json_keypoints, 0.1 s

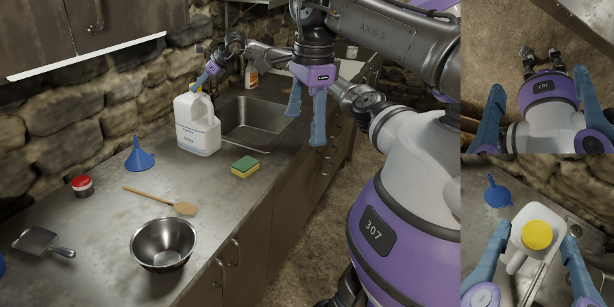R 482 -700 275, 60 -30 -74, -45 -89 0, 75. L 376 -22 430, 0 0 -100, 0 -100 0, 100. Camera 634 483 715, -19 -82 -53, -97 23 -1
{"right": {"points": [409.9, -663.3, 363.6, 503.4, -657.3, 274.8, 460.6, -742.1, 274.9]}, "left": {"points": [375.8, -21.7, 549.8, 375.9, -81.7, 429.8, 375.9, 38.3, 429.7]}}

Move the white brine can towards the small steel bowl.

{"right": {"points": [417.8, -667.3, 350.5, 511.4, -661.6, 261.9, 468.6, -746.4, 262.1]}, "left": {"points": [376.0, -21.6, 549.8, 375.9, -81.6, 429.8, 375.9, 38.4, 429.8]}}
